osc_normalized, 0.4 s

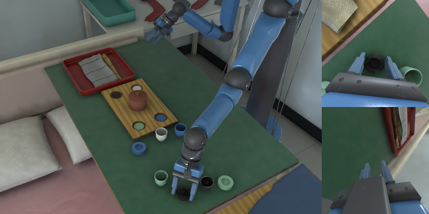R 502 -235 87, 67 0 -75, 75 0 67, 33. L 607 704 23, 22 30 -93, 80 -60 0, 57. Base. Camera 884 1376 1097, -20 -71 -67, -97 25 2

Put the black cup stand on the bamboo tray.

[0.000, 0.000, 0.000, 0.000, 0.000, 0.000, 0.31, 0.004, 0.000, 0.040, 0.000, 0.000, 0.000, -0.09, 0.000, 0.000, 0.000]
